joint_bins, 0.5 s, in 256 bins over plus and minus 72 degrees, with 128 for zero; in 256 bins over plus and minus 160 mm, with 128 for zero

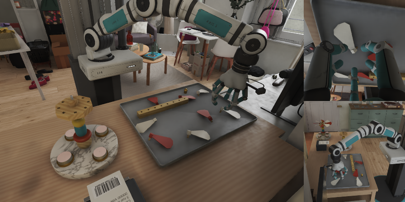R joints -27 54 54 3 78 168, 661 317 61, -13 0 -99, -78 -62 10, 61, tips 0 -39 147, 37 -12 147, 23 31 147, -23 31 147, -37 -12 146. Torso joints 580. Base. Camera 959 -258 431, -68 47 -56, 55 83 3

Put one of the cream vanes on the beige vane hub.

128 129 127 128 129 129 99 128 128 128 128 128 128 128 128 128 128 128 128 128 128 128 128 128 128 128
